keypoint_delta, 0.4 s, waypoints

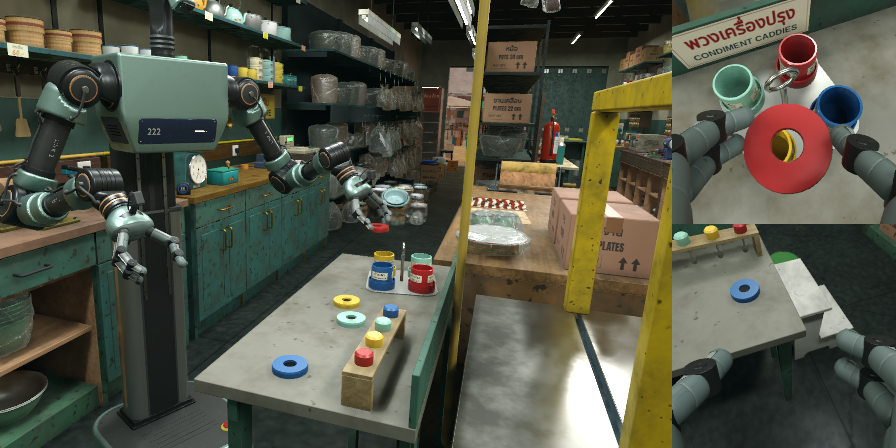R -326 296 876, 67 58 -47, -58 0 -81, 74, tips 0 -46 146, 12 45 146, -12 45 147. L 128 301 1328, 55 75 -37, -64 10 -76, 58, tips 0 42 146, 12 -29 146, -12 -36 147. Base. Camera 461, 1 23 97, 100 -3 0

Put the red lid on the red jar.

R500500500502500504497500496t500499500i500500500m500500500 L572476437500498504489500476t500498500i500500500m500506499 B500500500
